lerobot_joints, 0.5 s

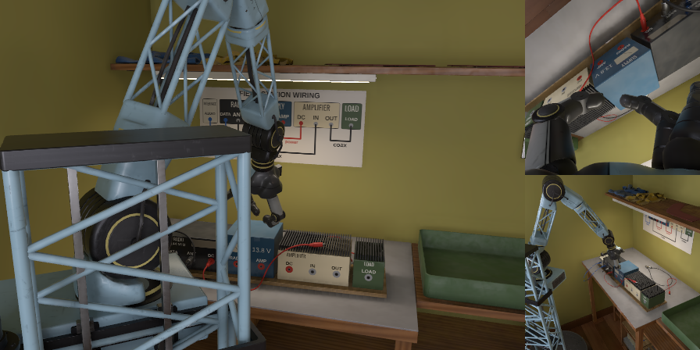R joints 81 20 30 129 5 15 -75, 438 -430 205, 35 -14 -93, 91 30 29, 23, tips 0 -24 158, 30 125 157, 0 22 160, -30 125 157. Torso joints 539. Base. Camera -719 98 636, 88 -40 -24, -41 -91 1
{"j1.pos": 80.7, "j2.pos": 19.8, "j3.pos": 30.2, "j4.pos": 129.1, "j5.pos": 5.0, "j6.pos": 14.6, "j7.pos": -74.7, "grip.pos": 15, "thumb_x.pos": 0.0, "thumb_y.pos": -24.4, "thumb_z.pos": 158.0, "index_x.pos": 30.3, "index_y.pos": 124.8, "index_z.pos": 156.8, "middle_x.pos": 0.0, "middle_y.pos": 21.8, "middle_z.pos": 160.4, "ring_x.pos": -30.3, "ring_y.pos": 125.1, "ring_z.pos": 156.6, "t1.pos": 539.1, "forward.pos": 0.0, "left.pos": 0.0, "turn_left.pos": 0.0}

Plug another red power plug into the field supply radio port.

{"j1.pos": 61.6, "j2.pos": 20.1, "j3.pos": 9.4, "j4.pos": 124.5, "j5.pos": -20.4, "j6.pos": 18.5, "j7.pos": -32.8, "grip.pos": 15, "thumb_x.pos": 0.0, "thumb_y.pos": -24.2, "thumb_z.pos": 158.2, "index_x.pos": 30.3, "index_y.pos": 125.1, "index_z.pos": 156.5, "middle_x.pos": 0.0, "middle_y.pos": 21.7, "middle_z.pos": 160.5, "ring_x.pos": -30.3, "ring_y.pos": 125.6, "ring_z.pos": 156.2, "t1.pos": 538.8, "forward.pos": -0.1, "left.pos": -0.1, "turn_left.pos": 0.0}
